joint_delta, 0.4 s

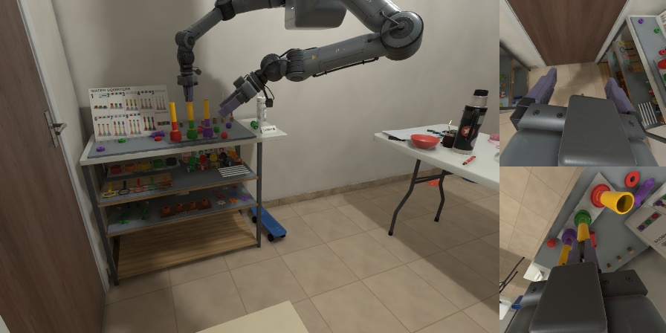R joints 85 27 -120 70 -57 6 71, 561 -243 1056, 1 1 -100, 91 -42 1, 11. L joints -47 42 -3 134 10 -38 35, 359 319 1123, 78 0 -62, 0 -100 0, 94. Torso joints 692. Base. Camera 326 1249 1326, -5 -91 -41, -100 6 0

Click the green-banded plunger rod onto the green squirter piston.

R514493486499498513507490 L499501501502500499501500 B500500500
